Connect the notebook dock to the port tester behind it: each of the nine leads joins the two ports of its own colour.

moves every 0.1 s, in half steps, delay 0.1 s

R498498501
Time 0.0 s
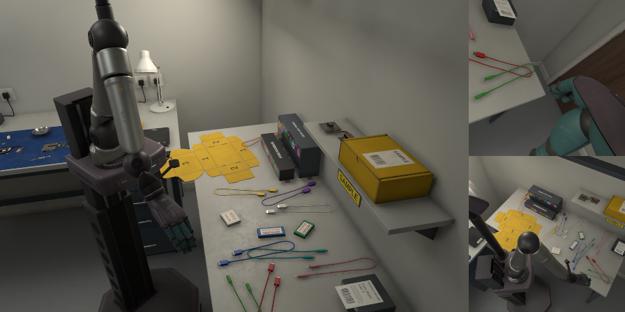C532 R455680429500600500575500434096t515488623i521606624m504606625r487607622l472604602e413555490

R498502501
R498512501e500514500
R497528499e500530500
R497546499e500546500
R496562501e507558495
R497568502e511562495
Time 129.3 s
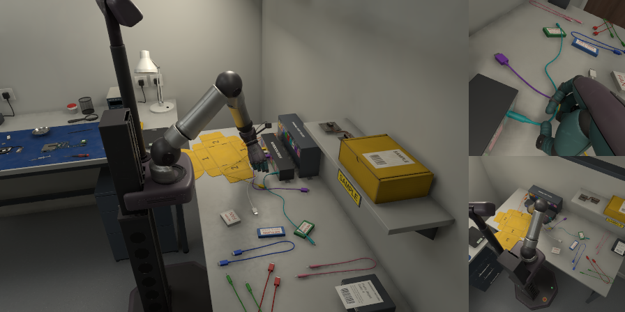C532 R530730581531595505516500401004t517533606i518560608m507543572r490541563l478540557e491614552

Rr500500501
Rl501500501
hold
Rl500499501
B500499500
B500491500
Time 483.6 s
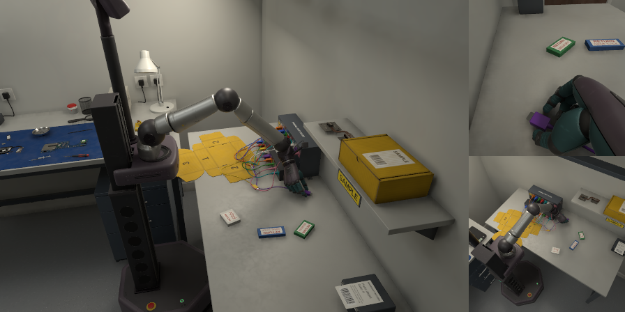C532 R571741552555582484470502404017t515524625i515569626m506544574r490540565l479539560e488638573

hold
Rt499500499i499499499
R497502499
Rt499506500i499495500r500500501
Rt500505500i500497500
Rt500505500i500496500
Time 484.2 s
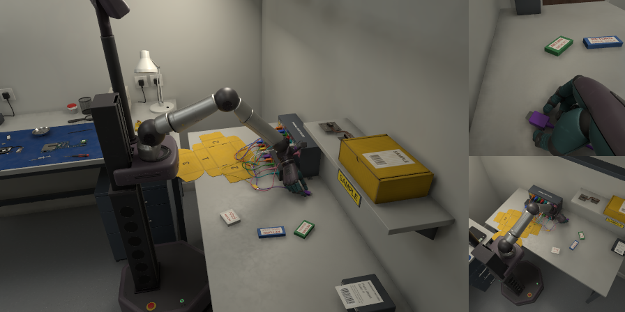C532 R571741553557581483469502405017t515524624i515569625m506544574r490540566l479539560e488638573

Rt500505500i500495500
Rt500505500
Rt500505500i500495500
Rt500501500
Rt500506498i501493498m500500499r500500499
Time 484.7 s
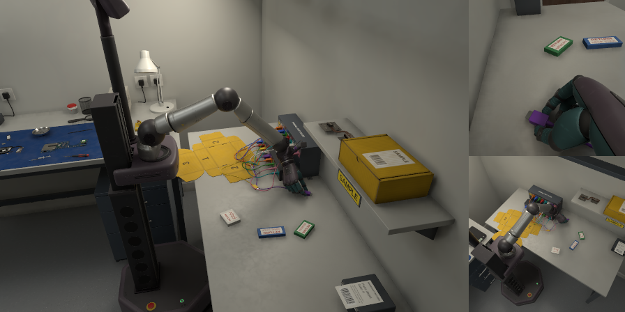C532 R571741552557581483469502405008t515531625i515564626m506544574r490540566l479539560e488638573

Rt501512496i502488496m500500497r500500497l501501498
Rt501516494i502484494
Rt501516495i502485495m500500497r500500497l501500497
R497496499m500500497r500500497l500500497
R497490499m500500497
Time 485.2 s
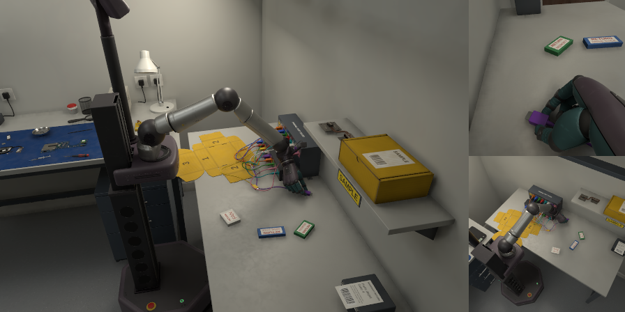C532 R571741553557581483469502405006t515532624i515562625m506544571r491540563l479539557e488638574

R497482499m500500497r500500497l500500498
R499476498t501511497i501490497m500500497r499500497l501501498
R499474498t501507498i501494498m500500497l501501498
R499476498m500500497r500501498l500501498
Rm500500497
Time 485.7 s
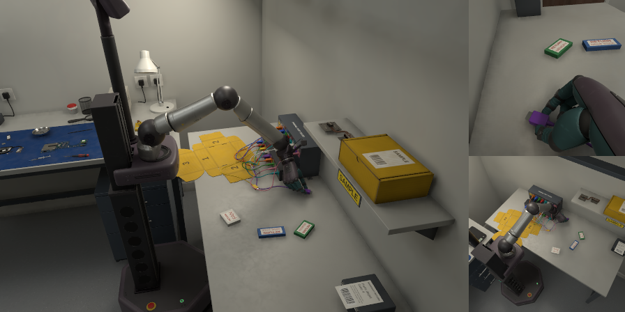C532 R571738553557581484469502405006t515532624i515563625m506544567r490540559l479540554e487636573

R499490498r500501499
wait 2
Rr499501499
hold
R497496499
R493486500500498500500
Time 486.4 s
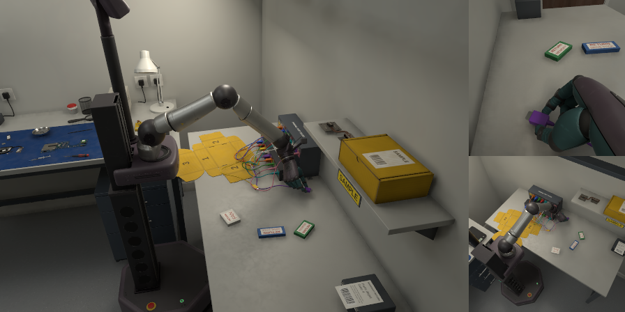C532 R571736553557581484469502405007t515532624i516563625m506544564r490542557l479541552e487634573

R486472500500496500500
R474448501500490500500
R462426502498486501500
R449406511498482501500t501506499m500500501r500501501
R438396523497478502500
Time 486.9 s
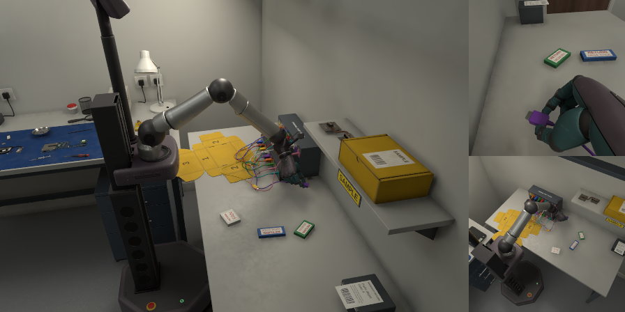C532 R567728553557581486474502403007t515532624i516563625m506544564r490542557l478541552e483628572

R429396541497476499500
R423404558497474499500
R424416574500474500500
R428430586498472501500
R437448599500470500500
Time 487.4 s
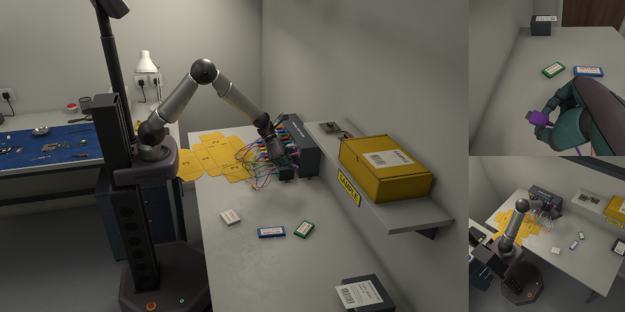C532 R554709563559581495491500400007t515532625i516563625m506544565r490543558l479541553e467608573

R449468610500466500500
R468490616502464499500
R491506618502464496500
R514522605503468493500
R533530587503472493500
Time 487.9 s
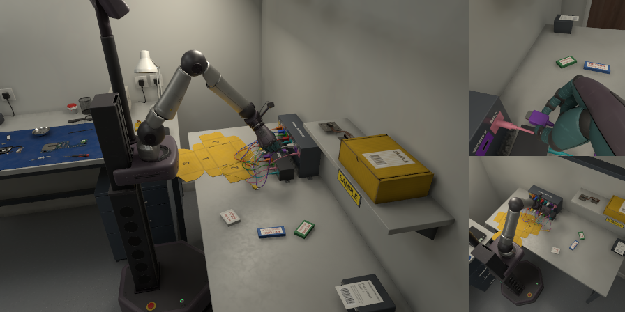C532 R547705585559580508513500401007t515532625i516563625m506544565r490543558l479541553e458601577

R543532563504478495500
R544530540502486496500
R536522521
R526516509
hold
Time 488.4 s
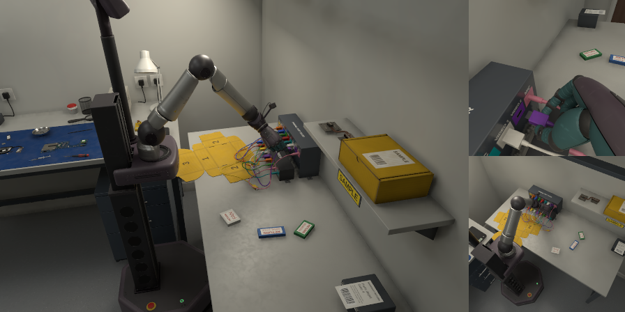C532 R554711596560578516525501403007t515532625i516563625m506544565r490543558l479541553e465606581

hold
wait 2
R503498498503498501500
R508498497504496502500
R511498498505496504500
R511498498
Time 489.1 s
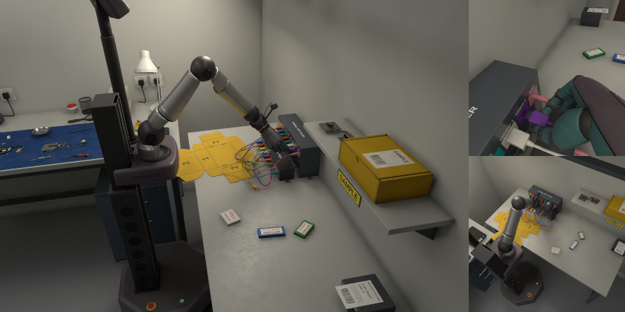C532 R556712597560578517526502403007t515532625i516563625m506544565r490543558l479541553e466608581

R509498499
R509498499
hold
hold
hold
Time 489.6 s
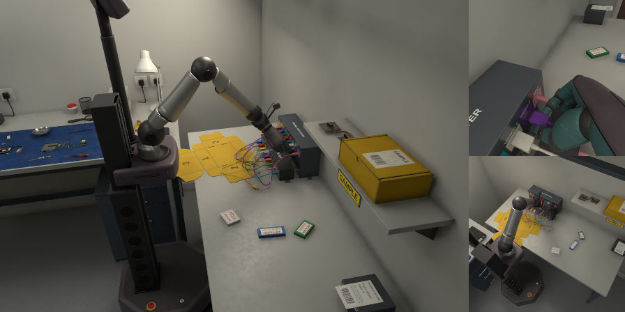C532 R558712597558579519527504404007t515532624i516563625m506544565r490543558l479541553e467608580

hold
R500500500499500498500t501509497i501492498
R500502500499500496500t502513496i502488497
R500502500502502492500t503519493i503482494m500501500r500500499l500501499
R500504500503502491500t503520493i504478493m500501499r500500498
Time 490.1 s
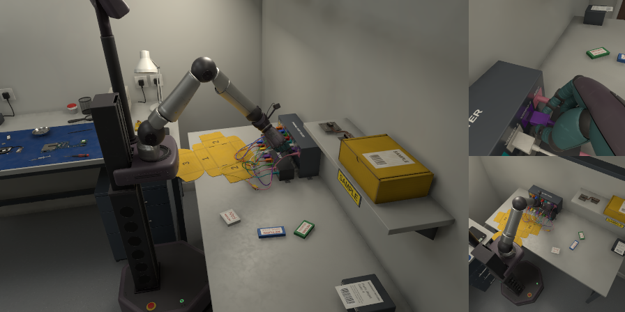C532 R558712597559578519527503404006t515533624i516563625m506544565r490543558l479541552e467608580

R500504500504502488500t503522492i504476491
R501504502503502486500t503524490i504473488m500500499
R502506503503502483500t504525490i503471487m500500499r500501499
R501506504504502485500e505508521
R501504504504500488500i505473488l500500499
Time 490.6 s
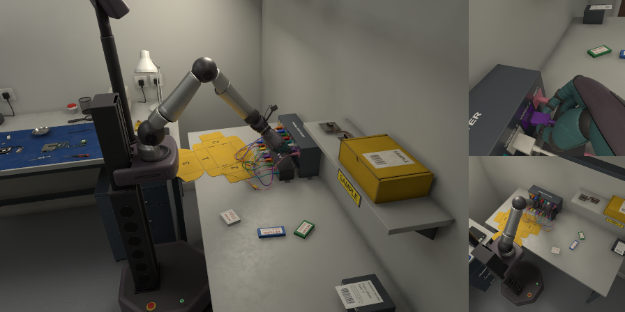C532 R559713597566573519525502403005t515534624i515563625m506545563r490543556l478542551e468609582

hold
hold
hold
hold
Rt504529487i506471487
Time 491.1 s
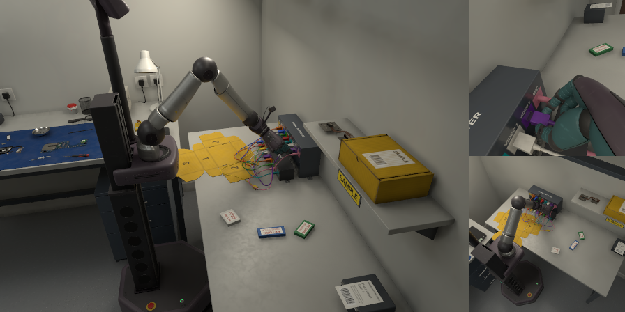C532 R559713597569570520525502403005t516534624i515562625m506545563r490543556l478542551e468610584

R504500502501502497500t504531486i506469486
R504500502501502494500i506469485
hold
R505500504502500492500
R505502504502500492500
hold
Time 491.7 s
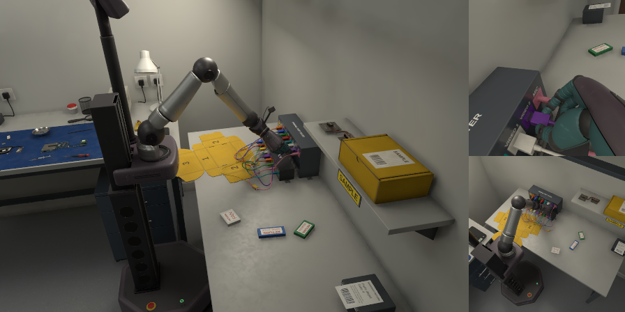C532 R559713597571568519524502403005t515534624i516562625m506545563r490543556l478542551e468610585

hold
hold
hold
R504494502498500511500
R507490503496500522500
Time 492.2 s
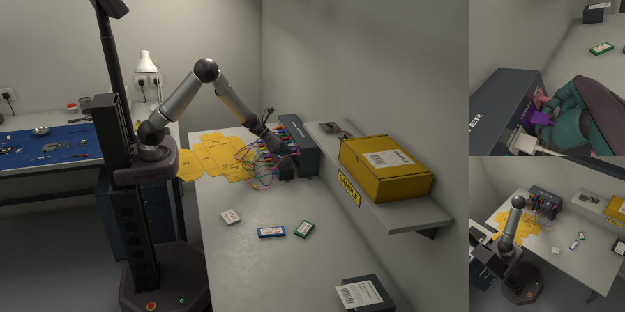C532 R559713597573566519524502403005t516534624i516562625m506545563r490543556l478542551e469611586

R509488503495500532500
R511486505496498537500
R513486505494498538500
R513486505496498537500
R512490506496498527500
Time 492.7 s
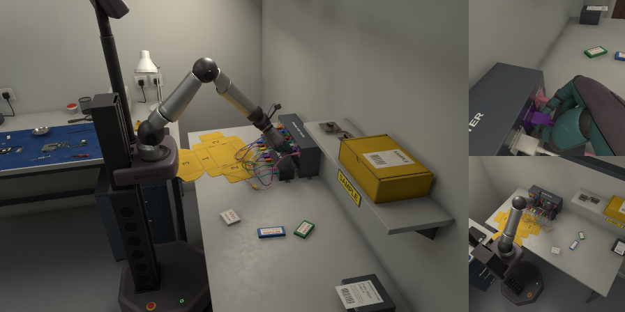C532 R560712597559579516523503403005t515534624i516562625m506545563r490543556l478542551e469610583

R509496506
hold
hold
hold
hold
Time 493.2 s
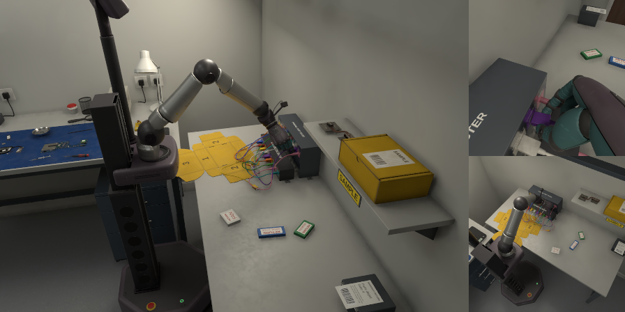C532 R561711597549586514523503403005t514534624i515562625m506545563r490543556l478542551e470611580

R502502506504500488500
R501506504506500477500
R499508506507498468500
R499510506507498464500
R499510506507498461500
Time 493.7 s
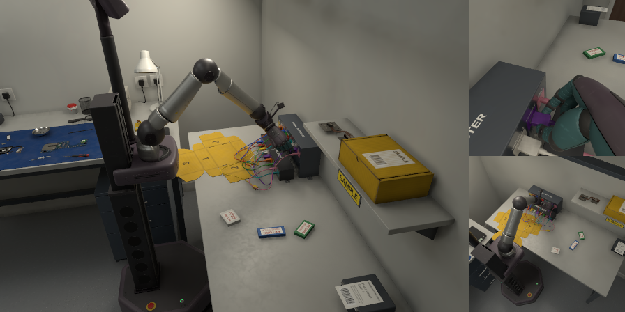C532 R561712597559579516523503403005t514534624i515562625m506545563r490543556l478542551e469610582

R502510506508498463500
R502508506508498473500
hold
hold
R506502505501498497500
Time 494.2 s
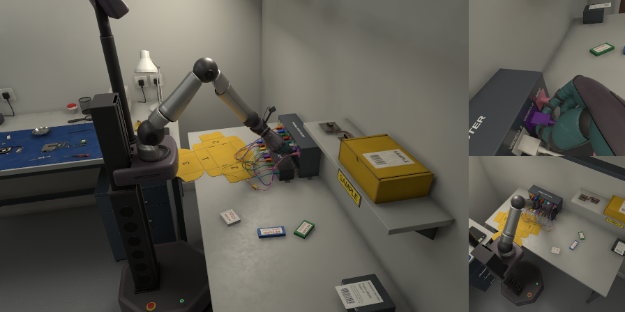C532 R560713597572566519523502403005t515534624i515562625m506545563r490543556l478542551e469611586

hold
hold
R510498508497500514500t506531485
R515492507496500529500
R518490509494498541500
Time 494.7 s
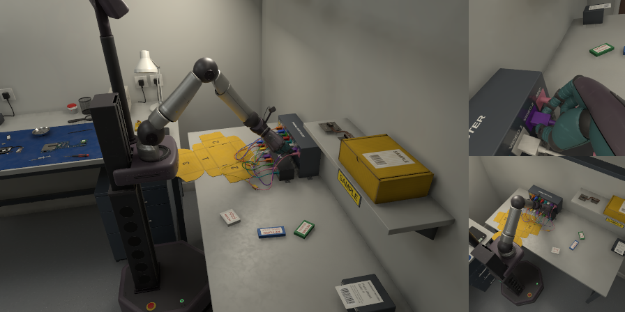C532 R560713597571568518523502403005t515534624i515562625m506545563r490543556l478542551e469611587

R518488509495498542500
R516492509497498531500
hold
hold
hold
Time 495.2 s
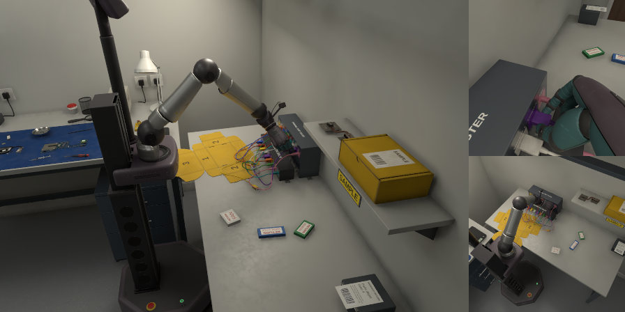C532 R561712597554583515522503402005t515534624i515563625m506545563r490543556l478542551e469611583

R510498508
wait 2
R505498504
R501498502
R496498498
R492498496t505523491i505476491
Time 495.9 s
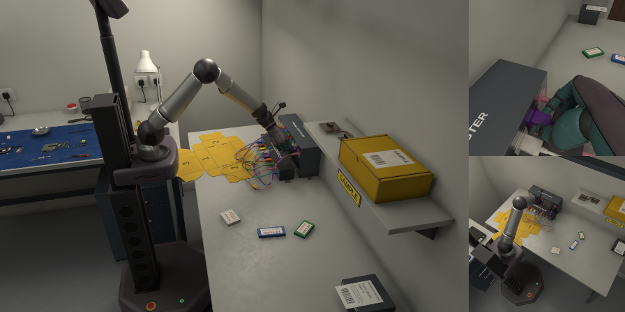C532 R561712597554583515522503403005t515534624i515563625m506545563r490543556l478542551e469611582

R493498497500498500500t501508498i501491498
Rt498499500i497501500
R500494500t497497499i493503499
Rt499497499i498503499
hold
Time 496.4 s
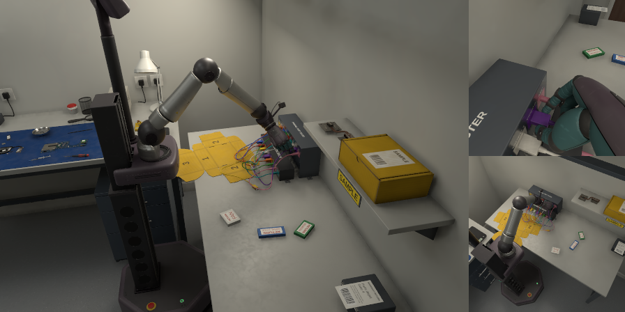C532 R561712597554583515523503403009t515531624i516566625m506545563r490543556l478542551e469610582

Ri499501500
R498492497t500498500i499500500m500499502r500499502l500499501
R495484496t500498501m500499506r500498503l500499503
R485470496t500498501r500498507l501498506
R471460493499502498500r500500505
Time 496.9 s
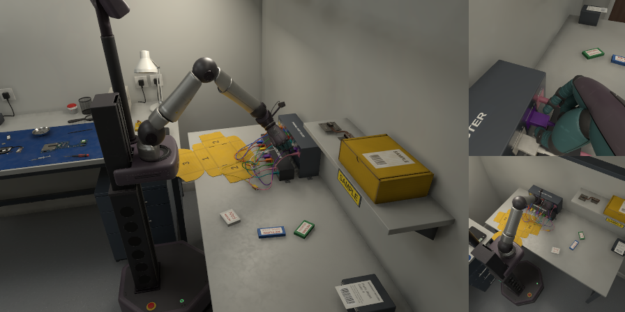C532 R560711597554583515523503403012t515528624i515567625m506544567r490542558l478540553e468609582

R453456491497506495500m500500502r500499503l501500502
R439458489495508493500m500500502r500500502l500500502
R440466490495508493500m500500502r500500502
R450474491497508495500m500500502r500500502
Rm500500502r500500502l501500502
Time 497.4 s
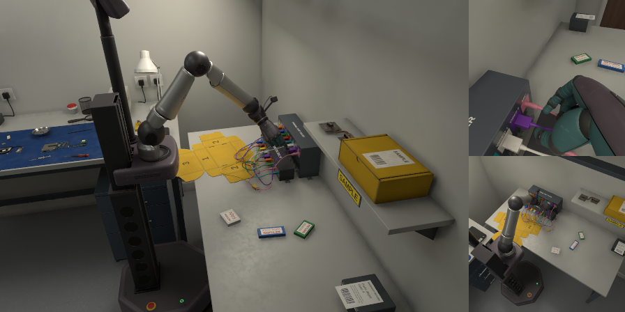C532 R551703596557581512520501402013t515528624i515567625m507543570r490541564l478539558e461603582

R484492494m500500502
Rm500500502r500499501
Rm500500502r500499501
Rm499500502
hold
R496498498
R485498496501500504500
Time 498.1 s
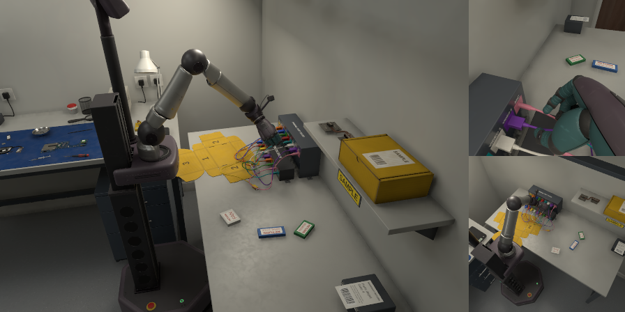C532 R548702595558581510518500402012t515528624i515567625m506543574r490540566l479539559e458601582

R465498492502498511500t500499500
R432496486506498523500
R403496479508496533500
R378496474509496542500
R365498474510496546500
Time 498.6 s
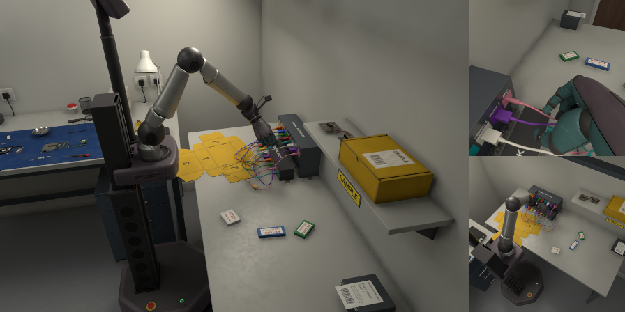C532 R540702594550586512518503402013t515527624i515567625m506543574r490540566l479539559e453598579

R362504476512496550500
R363514480511496551500i500501500
R368534491512494553500
R373552502511492551500
R389570511511490548500
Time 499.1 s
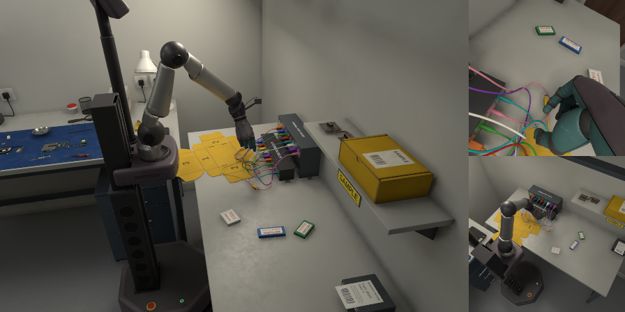C532 R513704590520596520518516403014t515527624i515568625m506543574r490540566l479539559e441591571

R406580516509490542500
R437590514507494532500
R466594511505496521500
R491596508
R506594505
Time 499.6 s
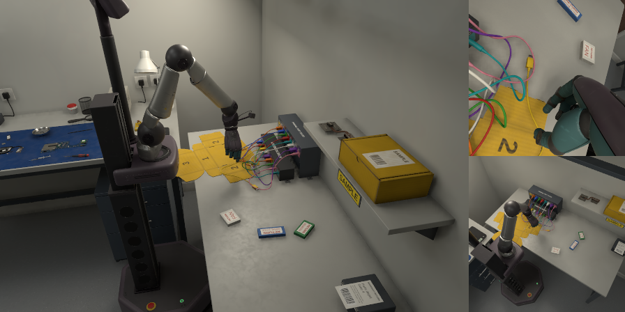C532 R495720593494596526517526405014t515527624i515568625m506543574r490540566l479539559e448594570

R509584503
R508570502
R504554499
R502540499
R499528498
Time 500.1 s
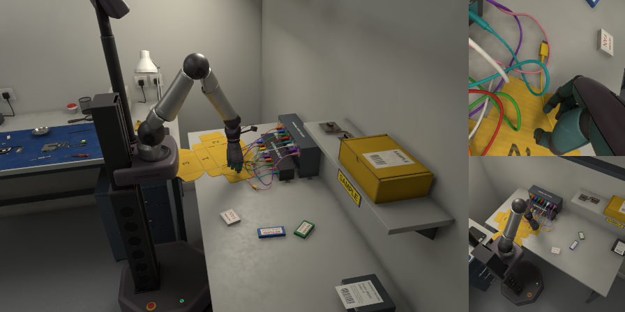C532 R497736594491596526517527405014t515527624i515568625m506543574r490540566l479539559e462603572

R499518498
R499510498
hold
Ri500501501
hold
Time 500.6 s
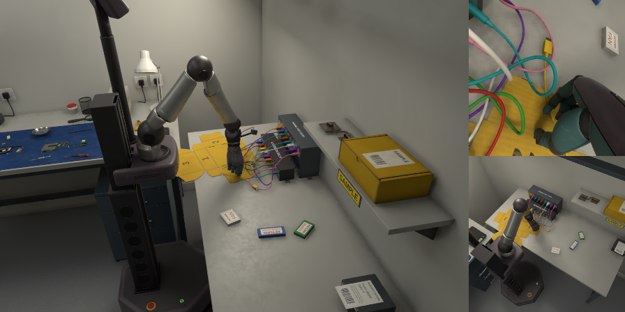C532 R497739593492596525517526405013t515527624i515565624m506543574r490540566l479539559e464605573

R497506502503500501500i499503502
hold
R498506504
R498506504i500505501
R498502504
R497498502i500506501e495496503
R493496497
R486496490
R479498480
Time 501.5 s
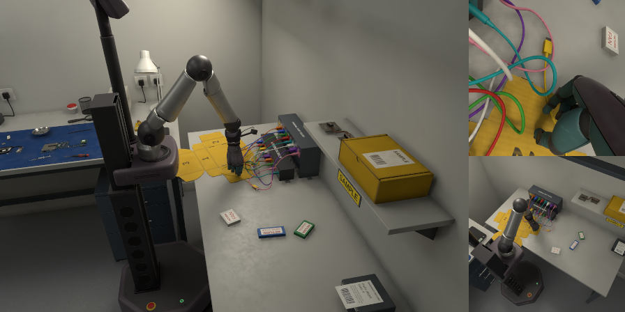C532 R497738594492596526517527405014t515527624i515567626m506543574r490540566l479539559e464605574

R472498473
R468500471
R468500471i499503500
R471500472i499502500
R475500478
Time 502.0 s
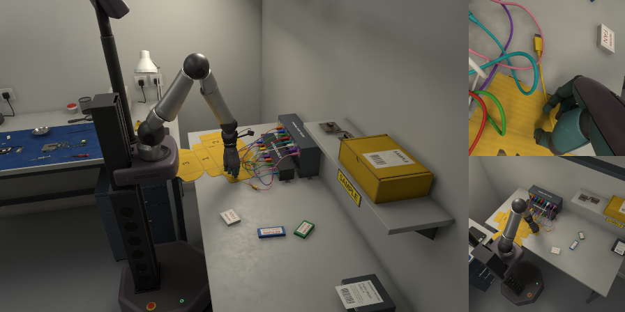C532 R492738589492596526517527405014t515527624i515569626m506543574r490540566l479539559e461602573

R484500484
Ri499501500
hold
Ri499500500
hold
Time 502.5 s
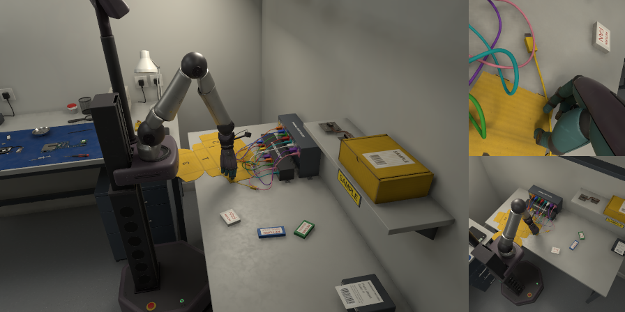C532 R489738587492596526517528405014t515527624i515569626m506543574r490540566l479539559e459601572

hold
R488500494
R478498486
R465498478i499500500
R458498471
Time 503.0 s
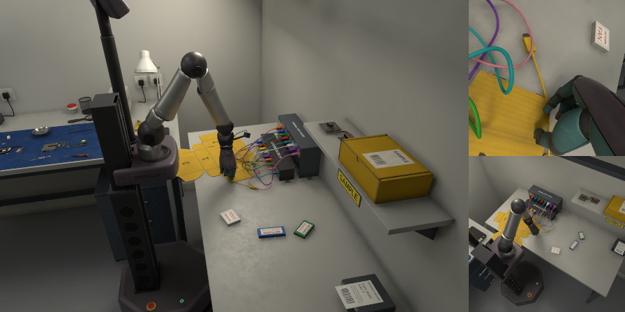C532 R488738586492596526517528405014t515527624i515568626m506543574r490540566l479539559e459601572

R451500468i500499499
R447502469
R442502469i500499500
R439502471
R437502473
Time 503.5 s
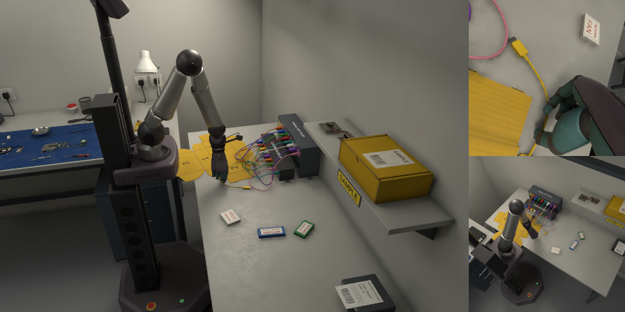C532 R478739580492596527517528405014t515527624i515567625m506543574r490540566l479539559e455598571

R436500474
R443500476
R451498482
R474496491
R497490499i500501500
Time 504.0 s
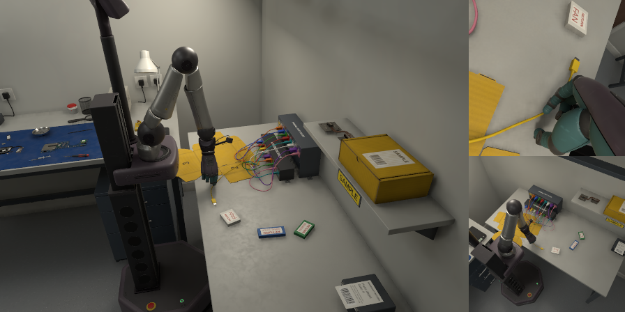C532 R468739575492596527517528405013t515527624i515567625m506543574r490540566l479539559e451596571

R516476506
R530464508
R532456507
R527456504
R517468503
